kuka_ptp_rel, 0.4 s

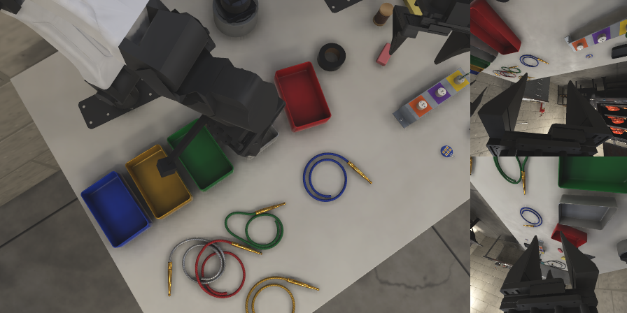R joints 34 -17 116 55 76 -72, 303 -136 149, 22 44 -87, -90 -25 -35, 42. L joints 19 -25 118 52 79 -18, 297 195 165, 45 -37 -81, 65 76 2, 75. Camera 418 -210 720, -18 8 -98, 46 89 -1

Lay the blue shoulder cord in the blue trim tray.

R: PTP_REL {A1 -1.42, A2 18.50, A3 -10.66, A4 -10.71, A5 -14.81, A6 21.36}
L: PTP_REL {A1 -5.70, A2 -4.62, A3 1.48, A4 1.32, A5 -0.01, A6 0.00}
